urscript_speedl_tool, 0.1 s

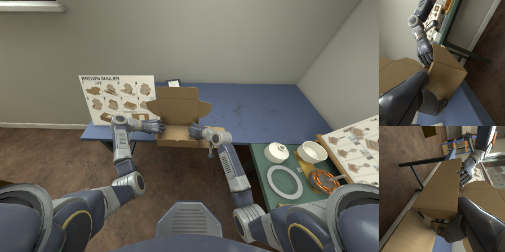R 40 621 433, 8 73 68, -99 -3 15, 7, tips 8 32 124, 22 54 126, 5 54 124, -13 54 122, -28 54 109. L -174 630 442, 27 84 47, -96 22 16, 4, tips 15 -36 124, 20 -56 124, 4 -55 126, -13 -57 122, -28 -59 110. Base. Head 0 53. Camera 1433, 0 79 61, 100 0 0

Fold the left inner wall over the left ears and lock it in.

speedl(in_tool([-0.024, -0.039, -0.133, -0.27, 0.36, 0.09]), a=5) # right
rq_move(204) # right
set_thumb([0.013, -0.012, 0.000]) # right
set_index([-0.004, 0.008, -0.010]) # right
set_middle([-0.005, 0.024, 0.004]) # right
set_ring([-0.001, 0.012, -0.008]) # right
set_little([0.004, 0.018, 0.001]) # right
speedl(in_tool([0.000, 0.000, 0.000, 0.00, 0.00, 0.00]), a=5) # left
rq_move(255) # left
set_thumb([0.000, 0.000, 0.000]) # left
set_index([0.000, 0.000, 0.000]) # left
set_middle([0.000, 0.000, 0.000]) # left
set_ring([0.000, 0.000, 0.000]) # left
set_little([0.000, 0.000, 0.000]) # left
set_base([0.000, 0.000, 0.00])
set_head([0.00, 0.00])
